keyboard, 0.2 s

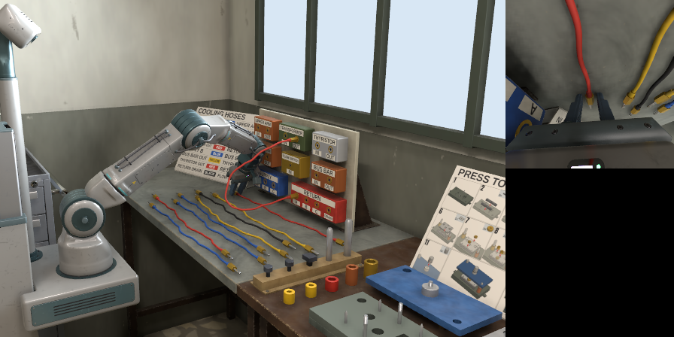R -59 596 1934, -30 85 44, -83 0 -56, 26. Base. Camera 611, 0 25 97, 100 0 0

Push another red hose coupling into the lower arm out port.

> x26
